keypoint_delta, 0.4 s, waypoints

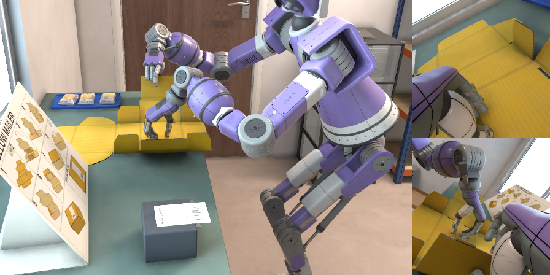R -155 547 1513, 3 93 -37, -6 -36 -93, 30, tips 16 15 107, 16 77 107, 6 44 75, -10 40 66. L -130 640 1343, 8 98 17, 98 -10 14, 20, tips 15 -29 125, 21 -64 125, 4 -64 125, -13 -66 122. Base. Camera 1480, 1 44 90, 100 -2 0

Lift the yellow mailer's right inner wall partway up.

R506481430497501528498516533t500500499i500500501m500500500r501499500 L500519500515496505499501504t500500500i500500500m500483506r499495502 B500500500
